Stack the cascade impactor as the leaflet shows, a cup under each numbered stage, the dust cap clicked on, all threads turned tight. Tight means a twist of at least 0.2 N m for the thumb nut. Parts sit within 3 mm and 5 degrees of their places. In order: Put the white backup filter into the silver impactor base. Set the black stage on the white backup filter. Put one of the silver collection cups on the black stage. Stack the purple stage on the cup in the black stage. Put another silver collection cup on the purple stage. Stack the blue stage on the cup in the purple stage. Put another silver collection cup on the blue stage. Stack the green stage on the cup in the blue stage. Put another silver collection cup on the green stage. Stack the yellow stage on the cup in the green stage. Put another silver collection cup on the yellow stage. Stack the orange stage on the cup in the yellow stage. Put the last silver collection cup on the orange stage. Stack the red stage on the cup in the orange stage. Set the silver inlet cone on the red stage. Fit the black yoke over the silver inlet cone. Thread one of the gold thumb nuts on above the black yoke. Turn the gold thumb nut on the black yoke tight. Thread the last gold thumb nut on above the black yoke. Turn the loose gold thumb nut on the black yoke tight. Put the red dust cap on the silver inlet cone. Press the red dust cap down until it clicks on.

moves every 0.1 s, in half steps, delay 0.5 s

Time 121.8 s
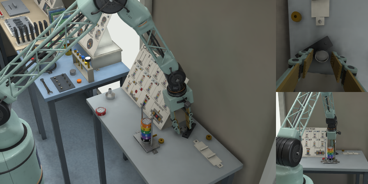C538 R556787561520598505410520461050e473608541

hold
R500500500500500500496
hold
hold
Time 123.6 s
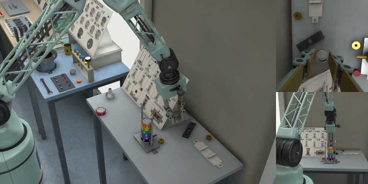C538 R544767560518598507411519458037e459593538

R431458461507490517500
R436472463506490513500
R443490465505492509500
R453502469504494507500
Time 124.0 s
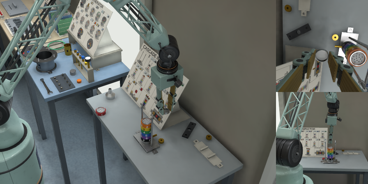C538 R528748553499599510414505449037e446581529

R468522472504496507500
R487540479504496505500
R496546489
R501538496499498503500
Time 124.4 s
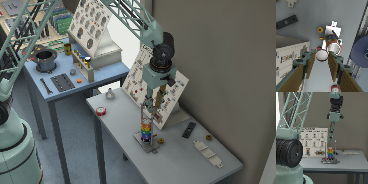C538 R515741545492599515418501443037e438575523

R501520497
hold
hold
hold
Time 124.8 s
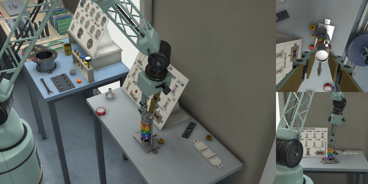C538 R511748541488598517419500441037e442578520

R501508502
R500514500
R500516500
R500512500
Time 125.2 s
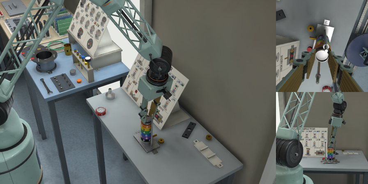C538 R511751540487598516419499441037e445579520

hold
hold
hold
hold
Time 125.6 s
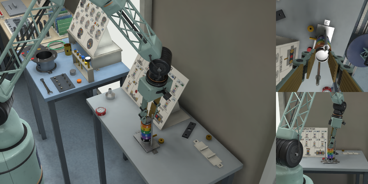C538 R511753540487598516419499441037e446580521

R500500500502500499512
hold
R499500498500500500500
hold
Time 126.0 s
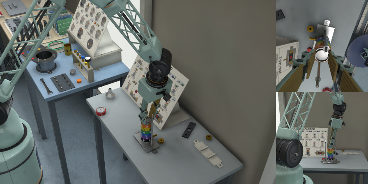C538 R511754541488598516419500441037e446580521

R500498500
R499486503
R497474505
R488472514
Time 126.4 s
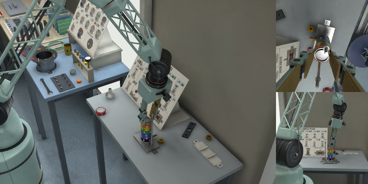C538 R511754540488598517419500441049e446580520

R479482526499498498521
R468496537497498499500
R461504542497498499500
R459510542497496499500
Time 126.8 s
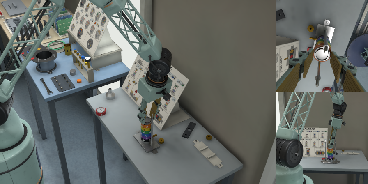C538 R511752541488598517419500441049e445580520

R456512541497496499500
R456514541497496499500
R456516539497496499500
R450518541497496497500
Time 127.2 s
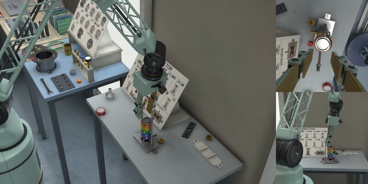C538 R506749547489598515420500440058e440576523

R447520546497496497500
R436524551495494497500
R427530556494492495500
R423536562494492495500
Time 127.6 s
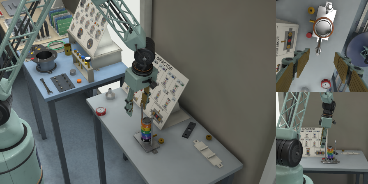C538 R496752555490599512422500438070e436574529

R421538562494492495500
R423542562494492495500
R423542562496492495500
R425542563497494497500
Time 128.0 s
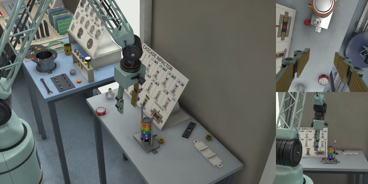C538 R485757565493599508424500435070e431573537

R428542564497494499500
R432542559499496498500
R443540551
R460534533503498501500
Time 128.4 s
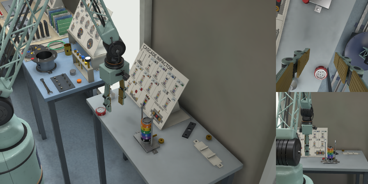C538 R468765579498600502428500431070e427574551

R477528520
R490516509
hold
hold
